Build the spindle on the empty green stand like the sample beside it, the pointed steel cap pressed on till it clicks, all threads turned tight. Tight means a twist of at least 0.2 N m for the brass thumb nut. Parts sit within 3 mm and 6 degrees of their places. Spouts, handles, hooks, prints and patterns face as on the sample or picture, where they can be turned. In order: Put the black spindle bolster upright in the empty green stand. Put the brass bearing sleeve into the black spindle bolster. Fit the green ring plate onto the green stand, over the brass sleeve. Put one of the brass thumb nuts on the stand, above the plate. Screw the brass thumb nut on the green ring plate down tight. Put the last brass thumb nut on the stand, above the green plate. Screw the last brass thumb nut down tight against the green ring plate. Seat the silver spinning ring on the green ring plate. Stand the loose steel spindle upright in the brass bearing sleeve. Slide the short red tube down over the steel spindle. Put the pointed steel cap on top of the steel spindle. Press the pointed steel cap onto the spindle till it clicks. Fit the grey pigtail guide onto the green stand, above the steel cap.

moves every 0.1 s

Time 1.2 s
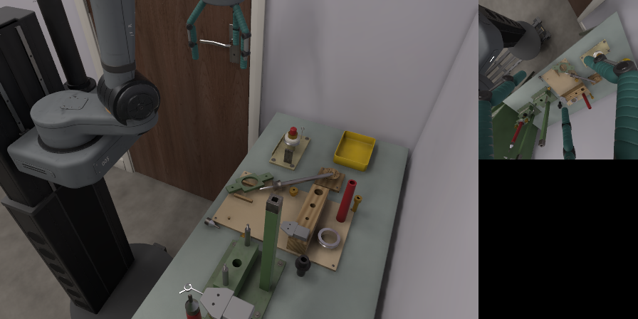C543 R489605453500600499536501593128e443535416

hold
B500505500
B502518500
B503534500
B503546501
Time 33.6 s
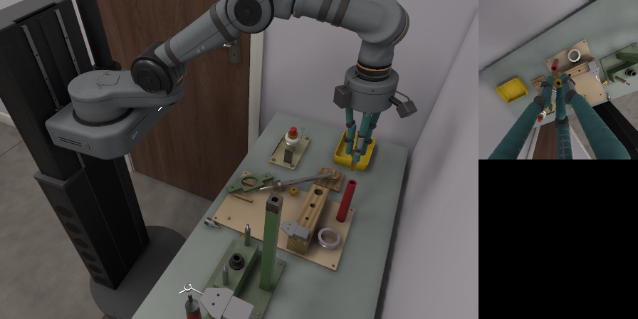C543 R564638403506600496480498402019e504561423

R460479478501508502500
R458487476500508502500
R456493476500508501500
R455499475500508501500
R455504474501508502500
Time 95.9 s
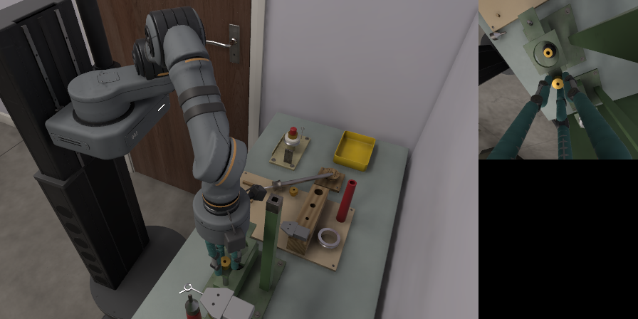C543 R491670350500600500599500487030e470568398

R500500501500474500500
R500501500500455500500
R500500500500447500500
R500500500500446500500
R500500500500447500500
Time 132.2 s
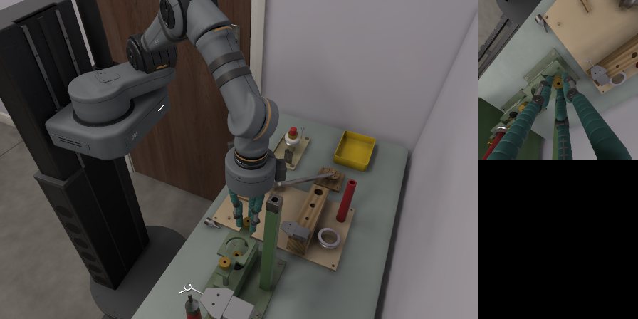C543 R503669376499600500550501587023e475562416

R501500500499552499500
R501500500499552499500
R501500500499552499500
R501500500499551499500e498505502
R501500500499551499500
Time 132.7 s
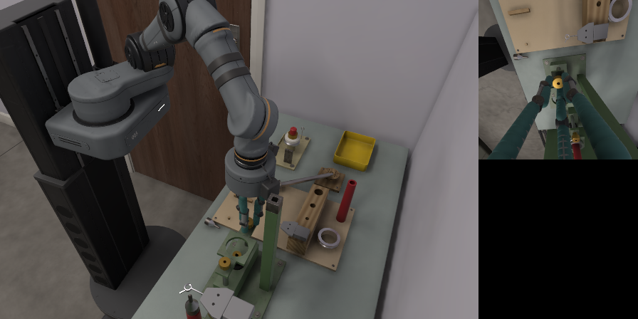C543 R503669376499600500600501507023e474564417

R501500500499552499500
R501500500499552499500
R501500500499552500500
R501500499499552500500e498506503
R501500499499551500500
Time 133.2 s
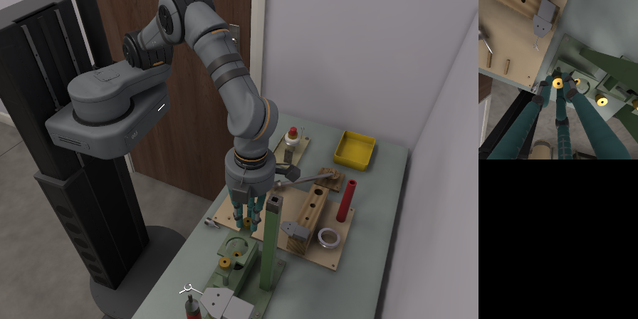C543 R503669376499600501561501420023e474566418

R501500499499549500500
R501500499499538500500
R501500499499524500510
R501500499499509500508
R500500499499496500500
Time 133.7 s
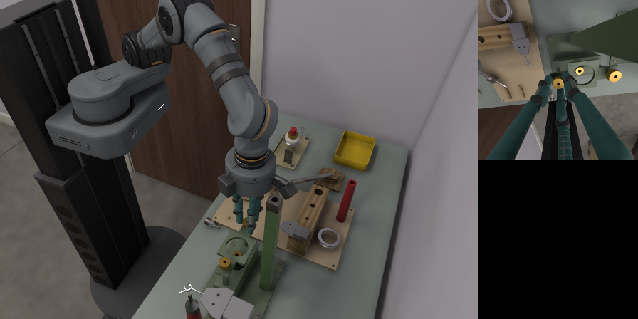C543 R504669376499600500517500401031e474566418

R499500500500475500500
R499500500500457500500
R500500500500450500500
R500500500500449501500
R500500500500448501500e502500499
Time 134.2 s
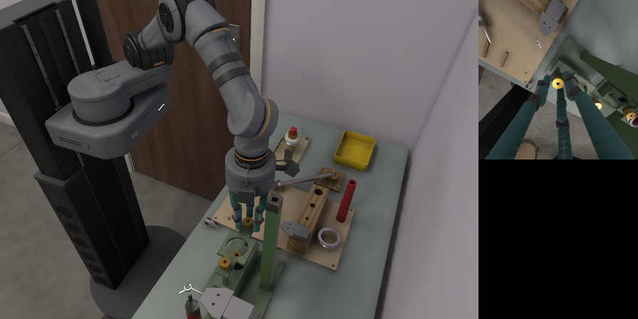C543 R504669376499600499584501446031e474565418

R500500500500448500500
R500500501500448500500
R500500500500448500500
R500500500501449501500
R500500500501449501500e501502498
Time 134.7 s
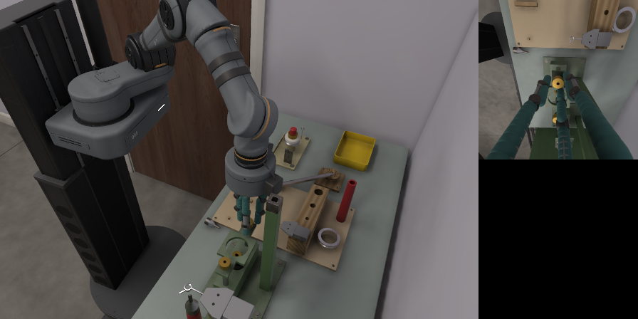C543 R504669376499600500592501540031e475563417

R500500500500448500500
R500500500500448500500
R500500500500449501500
R501500499500448501500
R500500500501448500500
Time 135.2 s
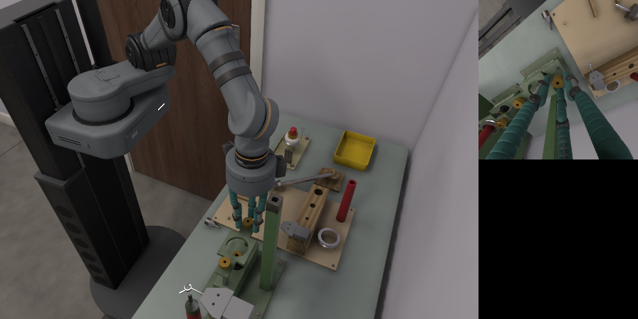C543 R504669376499600499517501599031e475562417

R499500500501448500500
R499500500500448501500e500499501
R500500500500448501500
R501500501500449500500
R500500500500451500500
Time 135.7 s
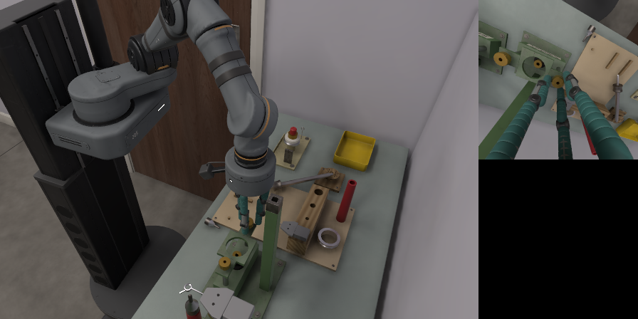C543 R504669376500600499428500569031e475561416

R500500499500462501500
R500500500500476501500
R500500500500489500500
R500500500
R500500500500500500500
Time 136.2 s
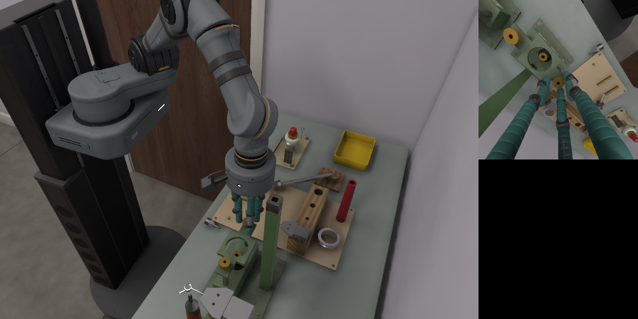C543 R504669376499600499410500544031e476560416

hold
R500500500500501500483
R500500500500502500500
R500500500500507500500
R500500500500525500500
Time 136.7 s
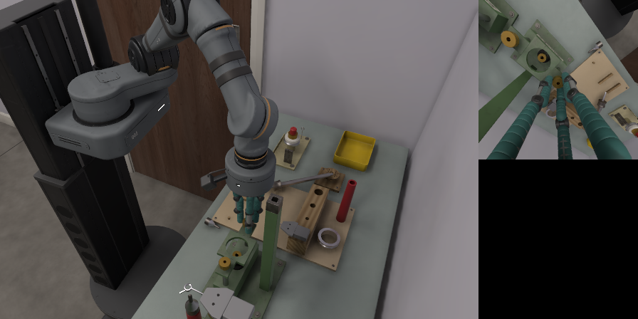C543 R504669376499600500415499552024e476560416

R500500499500543499500
R500500500500550499500
R500500500500551500500
R500500500500552500500
R500500500500552499500
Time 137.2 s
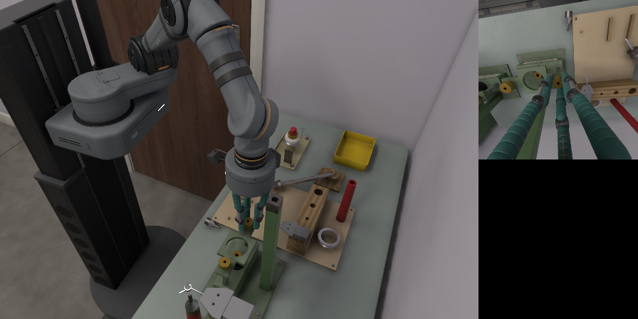C543 R504669376499600500493500600023e476561416

R500500500500552499500
R500500500499552500500
R500500500499552499500
R500500500499552499500
R500500500500552499500
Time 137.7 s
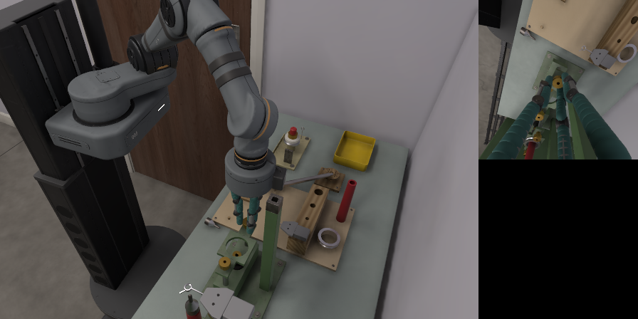C543 R503669376499600500579501561023e475561416

R501500500500551499500
R501500500499552500500e495511507
R501500500499552500500
R501500500499551499500
R501500500499552499500
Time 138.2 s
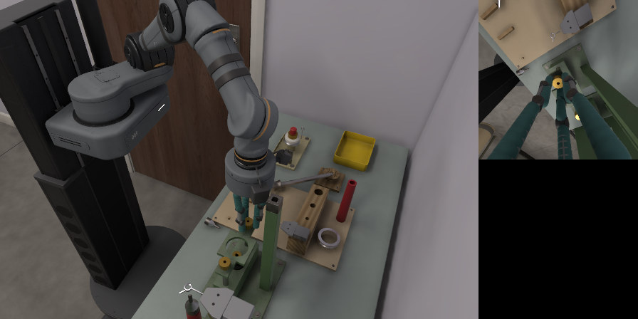C543 R503670376499600500595501468023e474565417

R501500500499552499500
R501500500499552499500e498504502
R501500500499552499500
R501500500499549499500
R501500500499537500500
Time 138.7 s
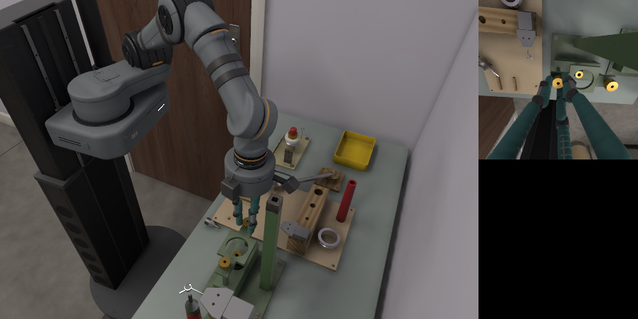C543 R503670376499600500530500405023e474566418

R501500500500524500510
R501500500500510500508
R500500500500496500500
R500500500500475500500
R500500500500457500500e500500500
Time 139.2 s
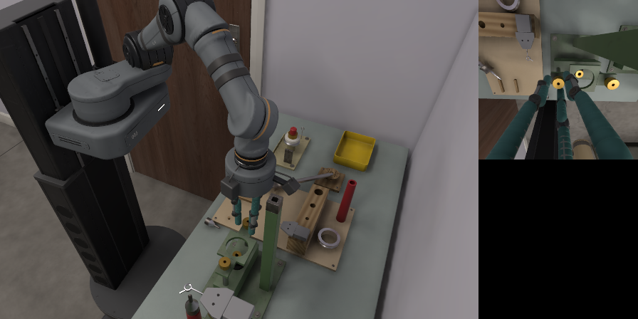C543 R504670376499600500540500408031e474566418

R500500500500450500500
R500500500500449500500
R500500500500448500500
R500500499500448500500
R499500500500448501500e501501499
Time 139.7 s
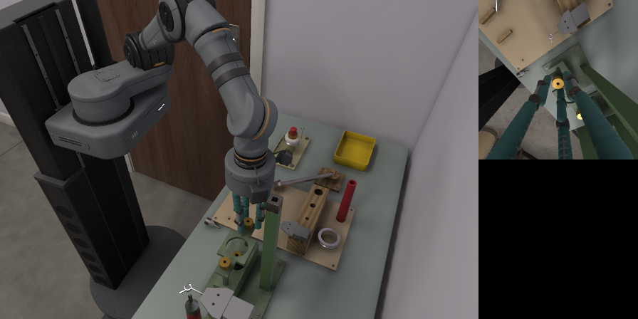C543 R504670376499600499598501482031e474564417

R500500500500448501500
R500500500501448500500
R500500500501449500500
R500500500500449500500
R500500500500448500500
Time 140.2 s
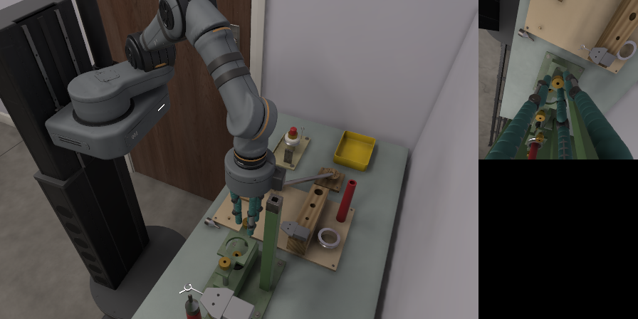C543 R504670376500600500569500572031e474563417

R500500500500448501500e502500498
R500500499500448501500
R500500500500448501500
R500500500500449500500
R500500500501449500500e499499500
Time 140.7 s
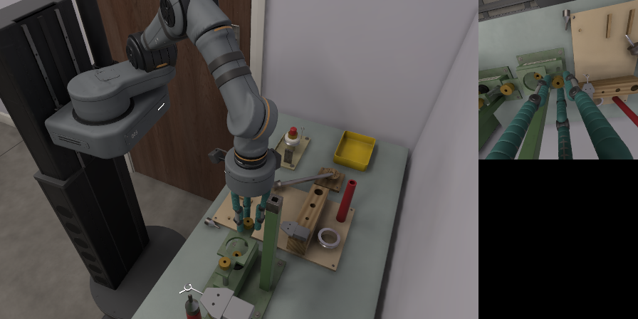C543 R504670376500600500478500598031e475561416

R500500500500448501500
R500500500500448501500
R500500500500451501500
R500500500500463500500
R500500500501477500483
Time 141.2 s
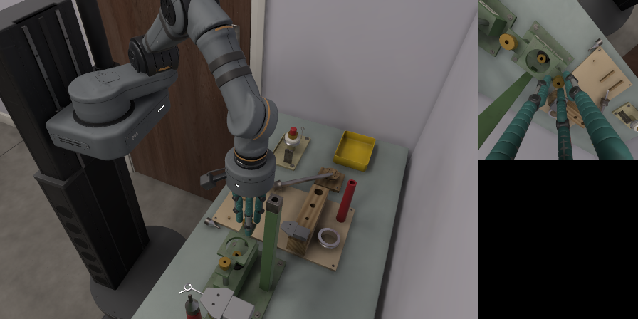C543 R504670376499600499413500549031e476560416

hold
R500500500500504500500
R500500500499525500500
R500500500499543500500
R500500500500550500500
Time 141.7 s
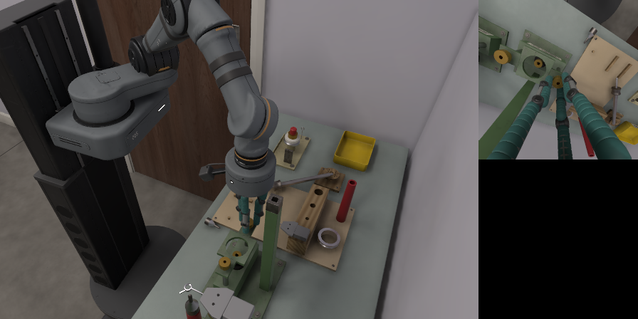C543 R504670376499600500439500579024e476561416

R500500500500552499500
R500500500500552499500
R500500500500552499500
R500500500500552499500
R500500500499552499500
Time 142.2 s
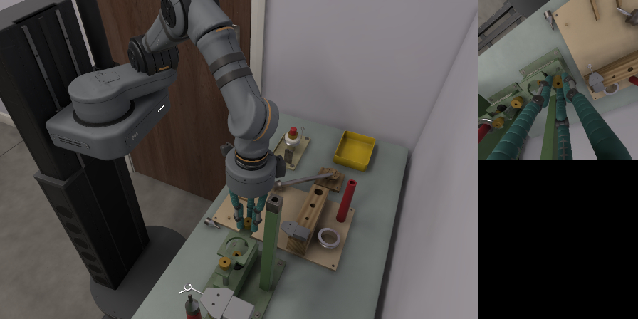C543 R504670376499600500532500595023e476561416

R500500500499552499500
R500499500499552499500
R500499500499551499500
R500499500499551499500
R501500500499552499500
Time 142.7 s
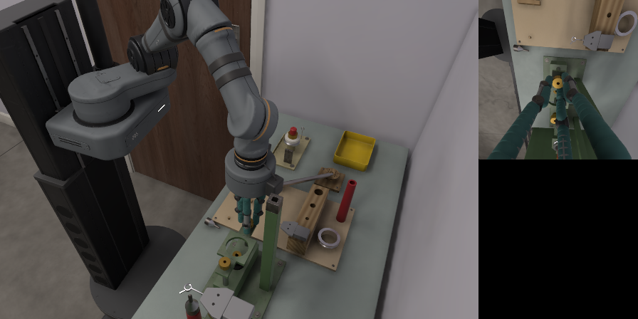C543 R503670376499600500597501526023e475562416

R501500500499552499500
R501499500499552499500
R501499500499552499500
R501499500499552499500
R501499500499551499500
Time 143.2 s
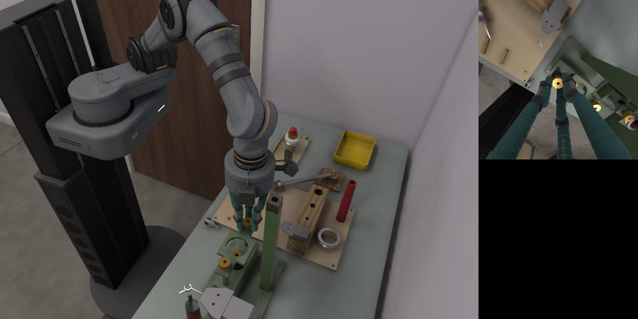C543 R503670376499600500575501434023e475562416

R501499500499551500500e494514508
R501499500499550500500
R501499500499538499500
R501499500499523500500
R501499500499511500500
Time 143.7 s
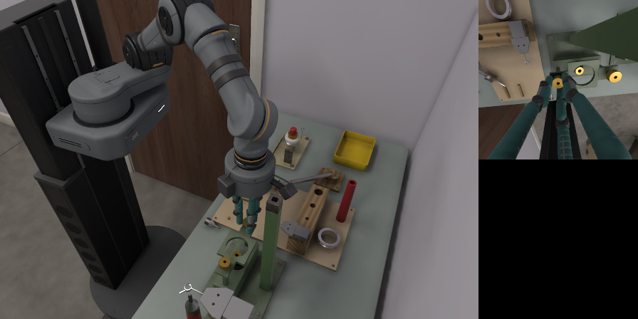C543 R503670376499600500516500401023e474566418

hold
hold
R501499500500498500510
R501499500500492500508
R501500500500475500500
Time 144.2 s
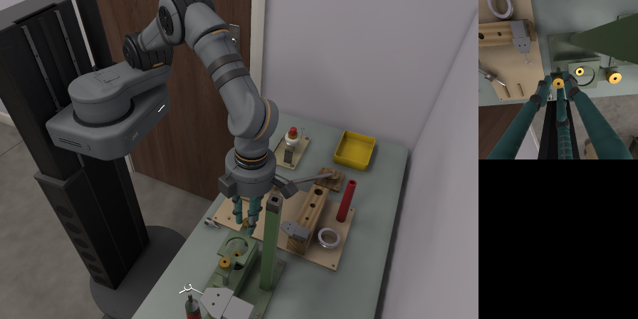C543 R504670376499600500524500403031e474566418

R500501500500458500500
R500500500500450500500
R500500499500448500500e500500499
R500500500500448500500
R499500500500448500500
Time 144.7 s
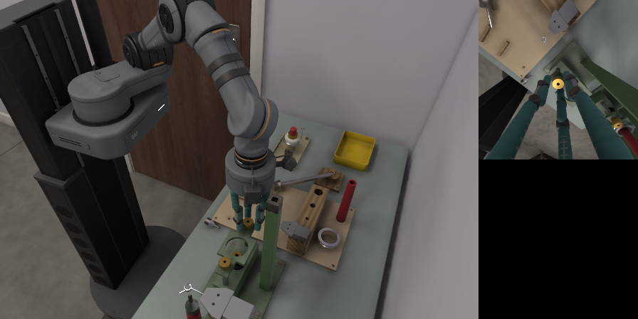C543 R504670376500600499593500463031e474565418

R499500500500448501500
R500501500500448501500
R501500500501449500500e499500500
R500499500501449500500
R499500500500448500500
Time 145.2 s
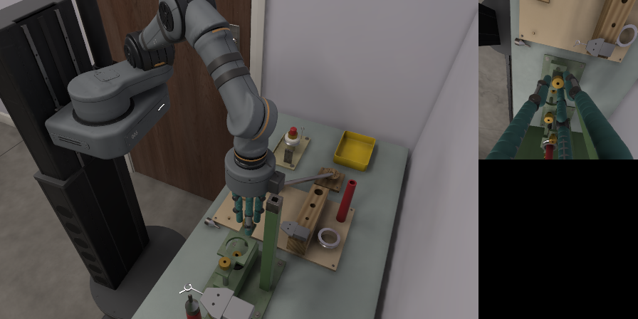C543 R504670376500600500582500557031e474564417

R500501500500448501500
R501500500500448501500
R500500500500448501500
R499500500500449500500
R500500500501449500500e500500498
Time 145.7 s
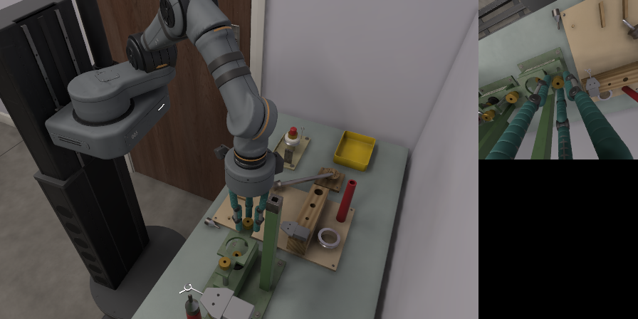C543 R504670376500600499498501600031e475562416

R500500500501448501500
R500500500500448501500
R500500500500449500500
R500500500500451500500
R500500500500462500500
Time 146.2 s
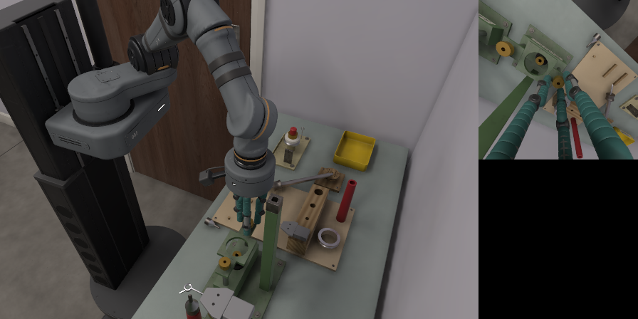C543 R504670376500600500418500557031e476561416

R500500500500477501483
hold
R500500500500504500500e499503502
R500500500500524499500
R501500499500543499500
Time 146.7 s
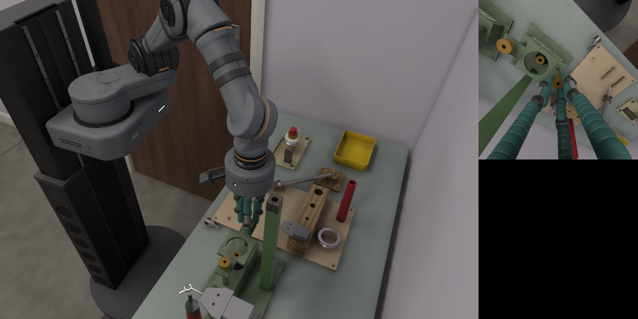C543 R503670376499600500424500565024e476561416

R501500499500551500500
R501499499500552500500
R501499499499552499500
R501499499499552499500
R500499499499552499500
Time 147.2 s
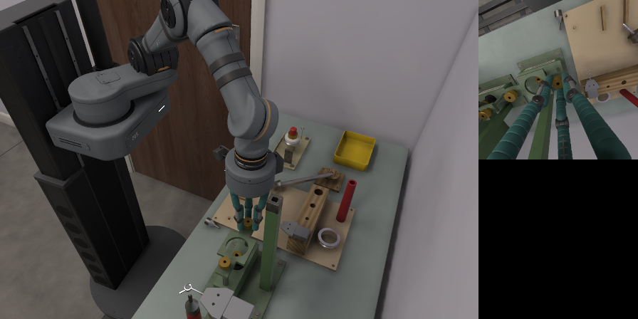C543 R504670376499600500513500599023e476562416

R500499499499552499500
R500499500499552499500
R500499500499552499500
R500499500499552500500e496508505
R500499500499551500500
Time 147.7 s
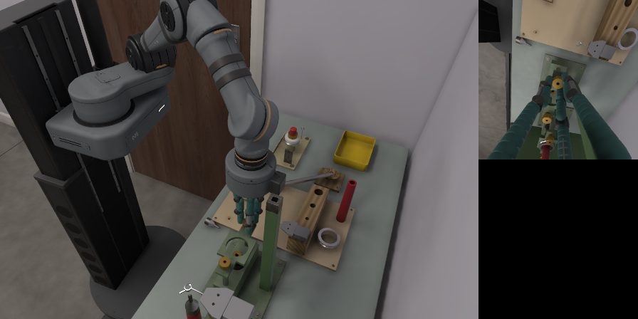C543 R504670376499600500590501544023e475564417

R500499500499551499500
R500499500499552499500
R500499500499552499500
R500499500499552499500
R500499500499552500500e499505502
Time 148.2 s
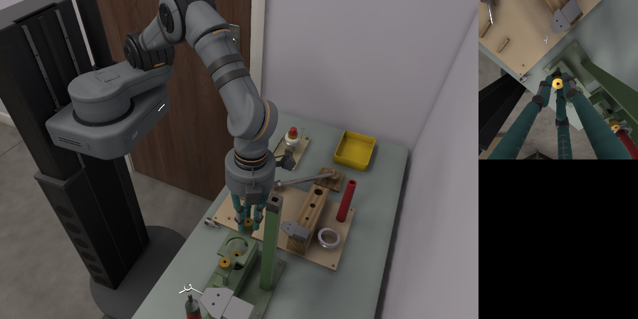C543 R504670376499600500586501450023e474565417

R500499500500552500500
R500499500499552499500
R500499500499549499500
R501499500500537500500
R501499500500524500510
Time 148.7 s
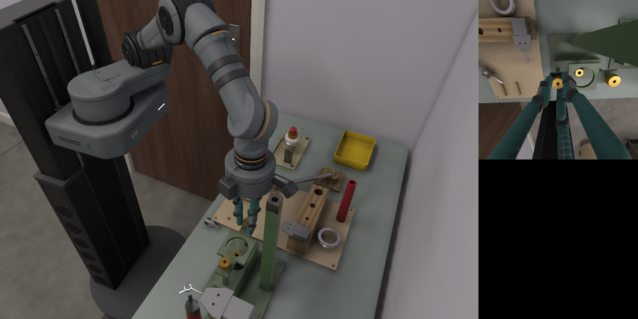C543 R503670376499600500521500402023e474566418

R501499500500509500508
R501499500500496500500
R500500501500476500500
R499501500500457500500e499501500
R499500500500449500500
